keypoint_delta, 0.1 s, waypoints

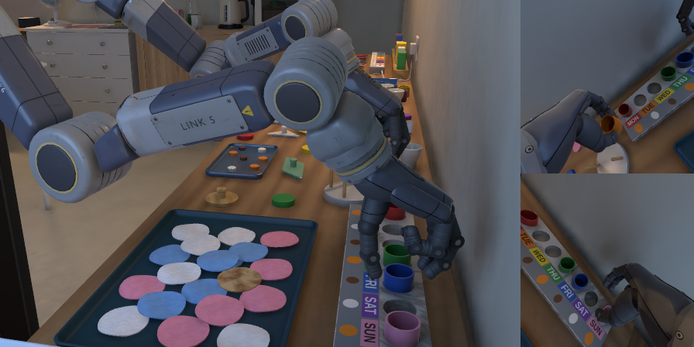R 153 301 523, 0 100 0, 99 0 13, 44, tips 15 17 125, 24 76 125, 7 76 125, -10 40 66, -21 39 60. L 177 276 823, 0 100 0, -95 0 33, 29, tips 15 -24 124, 24 -67 125, 6 -68 125, -10 -43 56, -22 -42 51. Base. Camera 384, 0 35 94, 100 1 0

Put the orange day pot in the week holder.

R500500500496500500505500501t500499500i500500500m500500500r500500500l501501500 L512513452514500495487500506t501487497i499507499m500505498r500500500l501501501 B500500500
